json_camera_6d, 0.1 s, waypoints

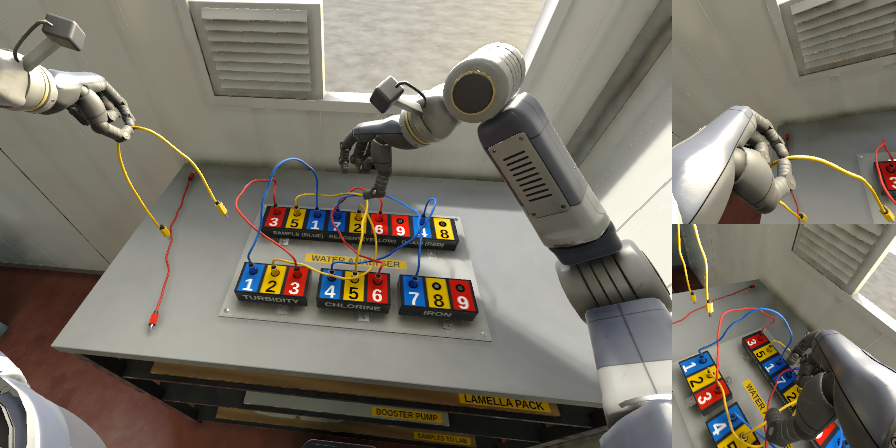R 32 -69 504, -30 75 58, -46 -65 60, 39, tips 15 10 115, 15 84 116, 6 43 74, -10 40 66, -21 39 60. L -344 -155 507, 26 48 84, 29 79 -54, 0, tips 17 -38 106, 19 -52 108, 6 -45 63, -10 -43 56, -22 -42 51. Base. Camera 1387, 0 -68 -73
{"right": {"position": [0.032, -0.069, 0.504], "rotation": [-0.833, 0.086, -0.547, -0.463, -0.650, 0.602], "gripper": 0.039, "thumb": [0.015, 0.010, 0.115], "index": [0.015, 0.084, 0.116], "middle": [0.006, 0.043, 0.074], "ring": [-0.010, 0.040, 0.066], "little": [-0.021, 0.039, 0.060]}, "left": {"position": [-0.344, -0.155, 0.507], "rotation": [0.922, -0.381, -0.066, 0.288, 0.790, -0.542], "gripper": 0.000, "thumb": [0.017, -0.038, 0.106], "index": [0.019, -0.052, 0.108], "middle": [0.006, -0.045, 0.063], "ring": [-0.010, -0.043, 0.056], "little": [-0.022, -0.042, 0.051]}, "base": [0.000, 0.000, 0.000]}

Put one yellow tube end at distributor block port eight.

{"right": {"position": [-0.028, -0.069, 0.504], "rotation": [-0.836, 0.077, -0.543, -0.453, -0.656, 0.604], "gripper": 0.040, "thumb": [0.014, 0.009, 0.115], "index": [0.015, 0.084, 0.115], "middle": [0.006, 0.043, 0.074], "ring": [-0.010, 0.041, 0.065], "little": [-0.021, 0.039, 0.060]}, "left": {"position": [-0.324, -0.167, 0.464], "rotation": [0.926, -0.319, -0.201, 0.171, 0.829, -0.532], "gripper": 0.001, "thumb": [0.018, -0.045, 0.103], "index": [0.020, -0.046, 0.104], "middle": [0.006, -0.045, 0.063], "ring": [-0.010, -0.043, 0.056], "little": [-0.022, -0.042, 0.051]}, "base": [0.000, 0.000, 0.000]}
